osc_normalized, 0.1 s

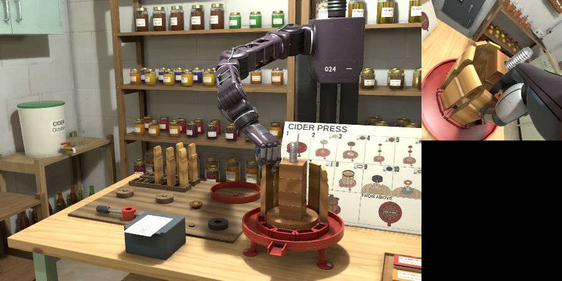R 608 -270 204, 1 3 -100, 62 78 3, 12, tips 13 22 104, 13 56 105, 6 37 56, -9 35 50, -18 34 46. Base. Camera 1730 -333 526, -97 -7 -22, -7 100 -2

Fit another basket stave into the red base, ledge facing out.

[0.000, 0.002, 0.062, 0.000, 0.000, 0.000, 0.71, 0.000, 0.000, 0.000, 0.000, 0.000, 0.000, 0.000, 0.000, 0.000, 0.000, 0.000, 0.000, 0.007, -0.010, 0.014, 0.000, 0.000, 0.000]
